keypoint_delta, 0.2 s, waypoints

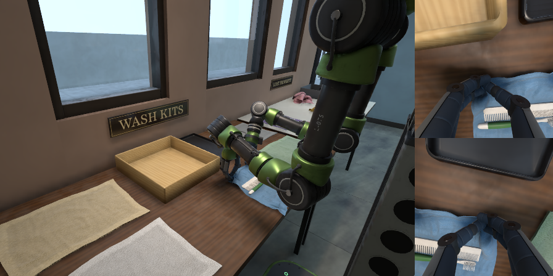R 212 524 923, -1 100 1, 42 -1 91, 0, tips 0 -5 144, 12 -3 145, -12 4 146. L 113 525 805, -1 100 0, 81 0 58, 0, tips 0 6 144, 12 3 145, -12 -5 146. Base. Camera 546, 2 41 91, 100 -4 0

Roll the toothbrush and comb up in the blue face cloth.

R496500504497499502497499502t500526483i500481488m500478487 L496500503495499503495499503t500473483i500517489m500522488 B500500500
